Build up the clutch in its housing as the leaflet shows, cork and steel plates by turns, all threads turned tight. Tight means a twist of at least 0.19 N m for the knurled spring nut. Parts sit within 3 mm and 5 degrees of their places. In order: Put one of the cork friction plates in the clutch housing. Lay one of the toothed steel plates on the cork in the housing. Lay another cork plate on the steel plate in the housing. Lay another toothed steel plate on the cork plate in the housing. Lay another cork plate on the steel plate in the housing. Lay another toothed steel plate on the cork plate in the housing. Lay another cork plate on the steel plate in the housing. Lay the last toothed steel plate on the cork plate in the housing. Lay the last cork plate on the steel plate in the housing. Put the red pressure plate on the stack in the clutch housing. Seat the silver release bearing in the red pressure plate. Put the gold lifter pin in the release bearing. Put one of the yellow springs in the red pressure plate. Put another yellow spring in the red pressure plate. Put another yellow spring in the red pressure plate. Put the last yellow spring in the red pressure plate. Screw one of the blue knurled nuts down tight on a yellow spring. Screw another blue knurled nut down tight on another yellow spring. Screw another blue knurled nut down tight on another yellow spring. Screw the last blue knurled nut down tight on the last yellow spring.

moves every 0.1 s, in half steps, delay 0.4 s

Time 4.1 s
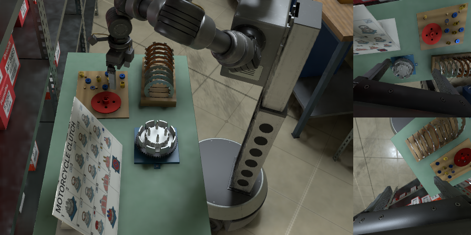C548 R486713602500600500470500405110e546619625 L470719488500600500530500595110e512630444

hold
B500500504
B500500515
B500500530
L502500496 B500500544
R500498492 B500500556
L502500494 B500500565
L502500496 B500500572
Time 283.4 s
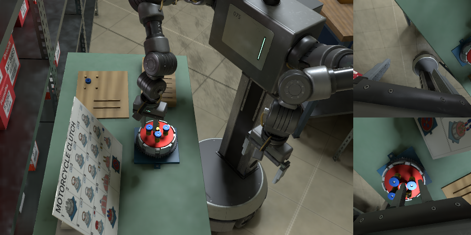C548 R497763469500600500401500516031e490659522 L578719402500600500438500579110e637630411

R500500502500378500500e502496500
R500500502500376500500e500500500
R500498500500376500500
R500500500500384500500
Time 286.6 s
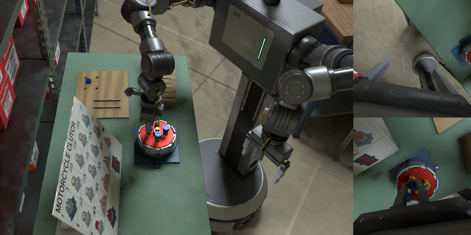C548 R497763469501600500531500595024e483672525 L578720402500600500438500579110e637630411

R500500498500614500500e500500500
R498500498500574500500
R498500498500532500500
hold
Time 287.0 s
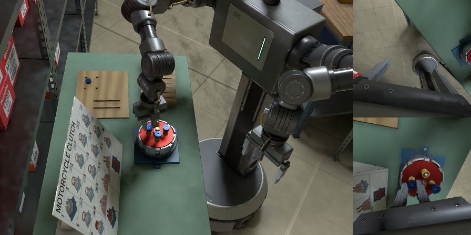C548 R497763469500600500593500536023e483672525 L578720402500600500438500579110e637630411

hold
R498500500500502502510
R498500500500502502509
hold
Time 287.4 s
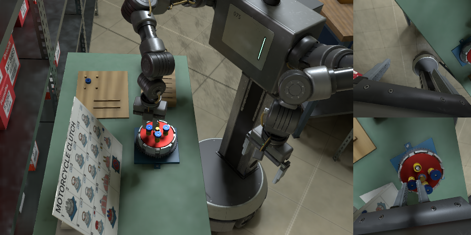C548 R497763469501600500599499483023e483672525 L578720402500600500438500579110e637630411

R500500500500500500500
hold
hold
hold
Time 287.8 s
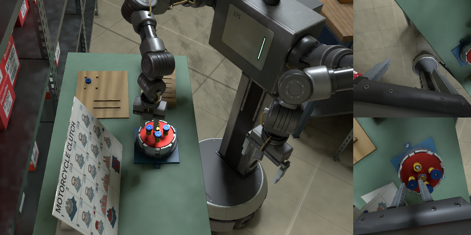C548 R497763469500600500598500482032e483672525 L578719402500600500438500579110e637630411

R496486504500496500500
R490474514500486500500
R468470540500458500500
R444476570500428500500
R424484592500406500500e450458588
R414492602500394498500e452460596
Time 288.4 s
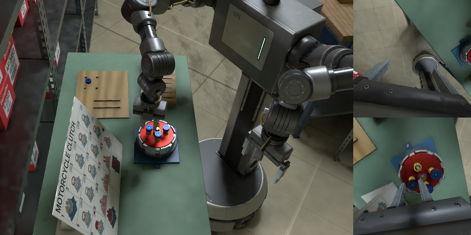C548 R497762469500600500599500483032e483671525 L578720402500600500438500579110e637630411

R413496606500388498500e456464602
R415498604500388500500
R417506604500386502500
R417518604500386500500
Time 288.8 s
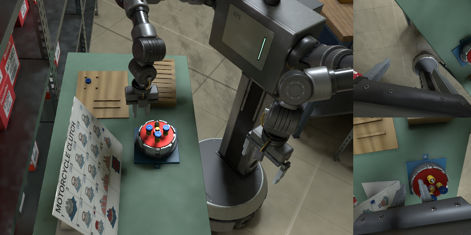C548 R484757484500600500593500537032e473662543 L578720402500600500438500579110e637630411

R416528602500386500500e480494582
R416534602500388500500e486494572
R420534598500390502500e488500566
R422532592500396502500e484520568
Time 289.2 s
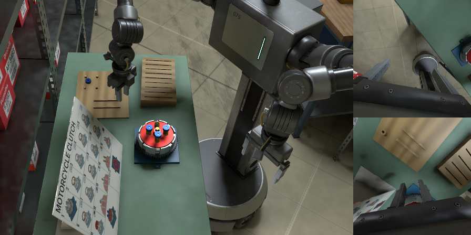C548 R468757503500600500547500588032e467658558 L578720402500600500438500579110e637630411

R422532592500396502500e484528568
R424532592500398500500e486532564
R428536588500400500500e488540560
R434542580500406502500e488554558
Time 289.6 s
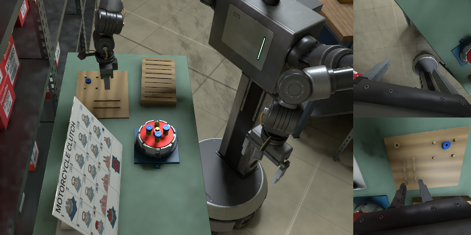C548 R451763524501600500469500595032e463658574 L578719402500600500438500579110e637630411

R452542558500428502500e490556544
R476534530500460502500e492548522
R494522508500482500500e496528510
R500510500e498512502
